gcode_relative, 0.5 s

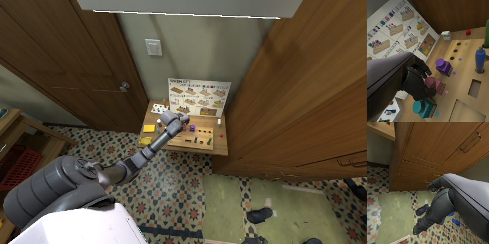R 269 -330 83, 0 0 -100, 100 0 0, 96, tips 15 -12 123, 26 105 124, 5 106 125, -16 106 122, -40 102 103. L 498 338 103, 0 -1 -100, -100 -6 0, 34, tips 16 -22 124, 23 -71 125, 5 -72 125, -11 -40 66, -27 -37 59. Base. Head 45 60. Camera 207 47 856, 35 36 -87, 71 -70 0

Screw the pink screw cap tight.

T2 G91 G1 X2.1 Y2.0 Z0.5 A0.1 B-0.1 C58.1 S34.0
